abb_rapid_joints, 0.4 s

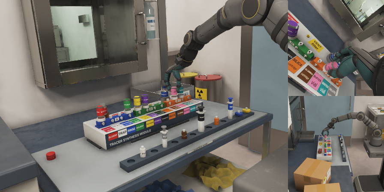R joints 20 45 4 67 12 34 -25, 653 -137 915, 0 0 -100, 100 -1 0, 32, tips 12 17 104, 20 60 105, 5 62 104. Torso joints 501. Base. Camera -69 567 1145, 77 -59 -25, -62 -78 -7
MoveAbsJ [19.6,44.6,4.4,66.7,12.5,33.5,-25.2], vmax, fine, tool0;
g_MoveTo 31.5;
Set_thumb [11.6,16.8,104.2];
Set_index [20.1,60.0,105.1];
Set_middle [5.1,62.0,104.4];
Set_torso [500.6];
Set_base [0.0,0.0,0.0];

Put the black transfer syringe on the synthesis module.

MoveAbsJ [21.1,27.4,6.0,88.4,14.0,29.1,-26.4], vmax, fine, tool0;
g_MoveTo 34.2;
Set_thumb [11.7,15.7,104.2];
Set_index [20.0,62.3,105.0];
Set_middle [5.1,62.7,105.4];
Set_base [-0.1,0.2,0.0];
